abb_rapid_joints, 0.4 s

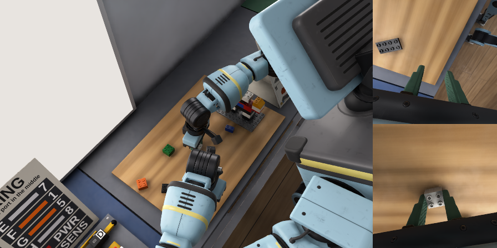R joints 112 -7 -99 66 85 -79 -117, 507 102 752, 0 0 -100, -19 98 0, 31. L joints 110 66 -85 138 -97 90 -9, 359 261 833, -1 0 -100, -99 -16 1, 42. Torso joints 346. Base. Camera 153 535 1741, 37 -41 -83, -79 -61 -6
T_ROB_R: MoveAbsJ [112.4,-7.3,-99.3,65.8,85.1,-78.6,-116.7], vmax, fine, tool0;
T_ROB_R: g_MoveTo 30.9;
T_ROB_L: MoveAbsJ [110.0,66.0,-85.4,137.6,-96.8,89.5,-9.1], vmax, fine, tool0;
T_ROB_L: g_MoveTo 41.5;
Set_torso [345.6];
Set_base [0.0,0.0,0.0];

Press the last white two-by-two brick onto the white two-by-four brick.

T_ROB_R: MoveAbsJ [113.8,-6.4,-98.3,67.6,85.7,-80.0,-116.1], vmax, fine, tool0;
T_ROB_R: g_MoveTo 0.5;
Set_base [0.1,-0.1,0.0];
